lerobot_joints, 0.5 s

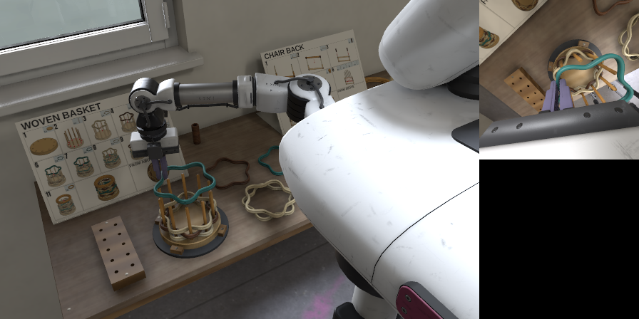R joints 22 102 -91 85 -78 91 -96, 775 203 173, 0 0 -100, -36 -93 0, 5. Torso joints 609. Base. Camera -59 389 813, 72 -36 -59, -47 -88 -5
{"j1.pos": 22.3, "j2.pos": 102.3, "j3.pos": -90.6, "j4.pos": 85.0, "j5.pos": -77.8, "j6.pos": 90.6, "j7.pos": -96.3, "grip.pos": 5, "t1.pos": 609.0, "forward.pos": 0.0, "left.pos": 0.0, "turn_left.pos": 0.0}

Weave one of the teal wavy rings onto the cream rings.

{"j1.pos": 22.0, "j2.pos": 101.5, "j3.pos": -91.3, "j4.pos": 85.4, "j5.pos": -78.5, "j6.pos": 89.7, "j7.pos": -95.8, "grip.pos": 0, "t1.pos": 608.9, "forward.pos": 0.0, "left.pos": 0.0, "turn_left.pos": 0.0}
